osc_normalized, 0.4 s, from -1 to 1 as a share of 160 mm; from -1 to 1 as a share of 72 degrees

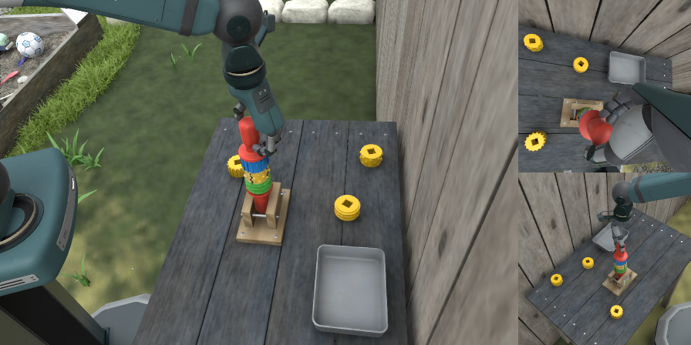R 534 20 1044, -30 52 -80, 40 -69 -60, 50, tips 15 14 124, 21 79 125, 4 79 125. Camera 481 -560 1533, 7 69 -72, 97 -22 -12

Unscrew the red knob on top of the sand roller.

[-0.017, -0.006, -0.001, 0.001, -0.001, -0.703, -0.03, 0.000, 0.000, 0.000, 0.000, 0.000, 0.000, 0.000, 0.000, 0.000]
